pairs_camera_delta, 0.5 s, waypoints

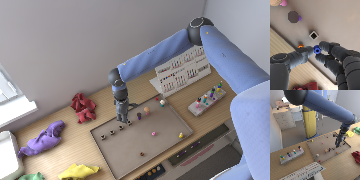R -61 159 1349, 5 58 81, -27 79 -55, 6, tips 0 -14 177, 15 18 178, -15 12 178. Base. Camera 1258, -6 -61 -79

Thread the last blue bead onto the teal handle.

position x=+117 y=-43 z=-4 rotation rx=-0.6 ry=-4.3 rz=-6.4 grip=-6 thumb thumb_x=+0 thumb_y=+5 thumb_z=-2 index index_x=+0 index_y=-6 index_z=-2 middle middle_x=+0 middle_y=-2 middle_z=-1 | base forward=+0 left=+0 turn_left=+0.0
